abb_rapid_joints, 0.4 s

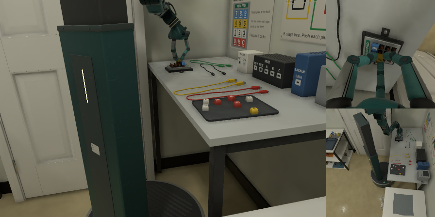R joints -34 16 69 -40 -83 -91, 446 159 64, 0 0 -100, -63 78 0, 15, tips 0 -16 152, 13 8 153, -14 8 152. Torso joints 837. Base. Camera -521 -652 269, 67 65 -36, 68 -73 -4
MoveAbsJ [-33.6,16.2,68.6,-39.9,-82.5,-90.8], vmax, fine, tool0;
g_MoveTo 15.4;
Set_thumb [0.0,-16.3,152.2];
Set_index [13.1,7.6,152.5];
Set_middle [-14.4,8.3,152.2];
Set_torso [837.2];
Set_base [0.0,0.0,0.0];

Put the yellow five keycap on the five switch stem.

MoveAbsJ [-33.5,16.3,67.3,-40.0,-81.6,-90.0], vmax, fine, tool0;
g_MoveTo 0.5;
Set_thumb [0.0,-14.1,151.4];
Set_index [8.7,4.9,150.6];
Set_middle [-10.8,6.6,150.5];
